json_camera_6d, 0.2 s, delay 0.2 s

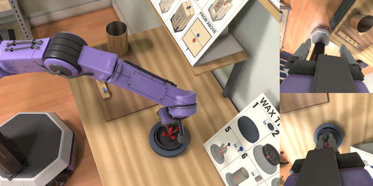R 98 95 1022, -10 32 94, 93 -29 20, 18. L -287 -434 1123, 0 55 84, 71 59 -39, 94. Base. Camera 1010, 0 -55 -84
{"right": {"position": [0.098, 0.095, 1.022], "rotation": [-0.343, -0.899, 0.274, 0.934, -0.295, 0.203], "gripper": 0.018}, "left": {"position": [-0.287, -0.434, 1.123], "rotation": [0.706, -0.590, 0.391, 0.708, 0.591, -0.386], "gripper": 0.094}, "base": [0.000, 0.000, 0.000]}

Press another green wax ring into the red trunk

{"right": {"position": [0.067, 0.026, 1.038], "rotation": [-0.346, -0.890, 0.297, 0.934, -0.295, 0.201], "gripper": 0.022}, "left": {"position": [-0.287, -0.434, 1.123], "rotation": [0.706, -0.591, 0.391, 0.708, 0.591, -0.386], "gripper": 0.094}, "base": [0.000, 0.000, 0.000]}
